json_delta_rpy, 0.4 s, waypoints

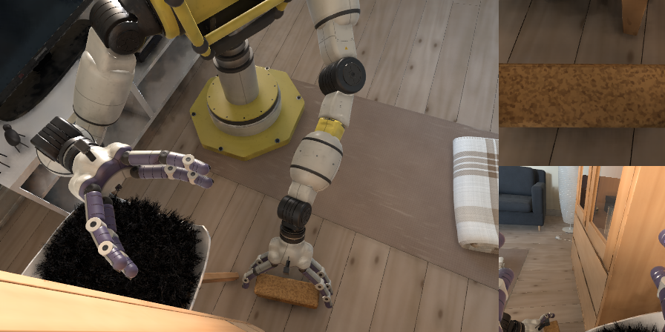R 652 -510 737, 93 35 -7, 36 -93 12, 202, tips 29 -117 235, 29 116 235, -29 116 235, -29 -116 235. L 832 -378 84, 44 -47 -77, -74 -68 0, 202, tips 29 147 212, 29 -148 215, -29 -148 215, -29 148 215. Camera 969 -419 1307, -46 16 -87, 56 81 -15

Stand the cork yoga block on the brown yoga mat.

{"right": {"position": {"x": 0.1, "y": 0.0, "z": -0.1}, "rotation": {"roll": 0.0, "pitch": -0.1, "yaw": 0.1}}, "left": {"position": {"x": 1.2, "y": 0.9, "z": -5.1}, "rotation": {"roll": 0.1, "pitch": -0.2, "yaw": 0.1}, "thumb": {"thumb_x": 0.0, "thumb_y": 0.0, "thumb_z": 0.2}, "index": {"index_x": 0.0, "index_y": -0.4, "index_z": 0.2}, "middle": {"middle_x": 0.0, "middle_y": -0.4, "middle_z": 0.2}, "ring": {"ring_x": 0.0, "ring_y": 0.4, "ring_z": 0.4}}}
